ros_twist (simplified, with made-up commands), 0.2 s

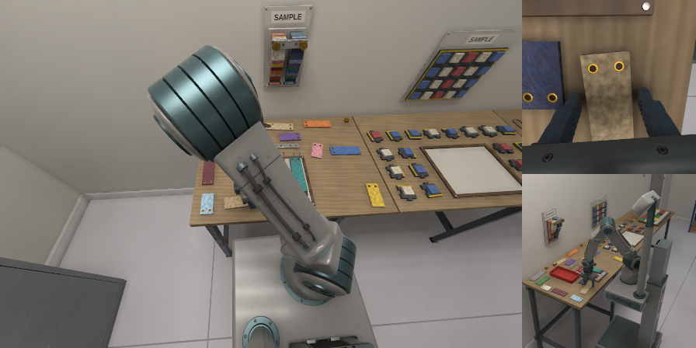R 337 152 18, 1 -11 -99, -100 -6 0, 59. Base. Head -5 56. Camera -5 144 696, 56 -5 -83, -9 -100 0

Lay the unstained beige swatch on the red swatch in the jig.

twist: {linear: {x: -0.001, y: 0.000, z: -0.016}, angular: {x: 0.00, y: 0.00, z: 0.00}}
gripper: {position: 0.059}
cmd_vel: {linear: {x: 0.000, y: 0.000}, angular: {z: 0.00}}
head: {pan: 0.00, tilt: 0.00}
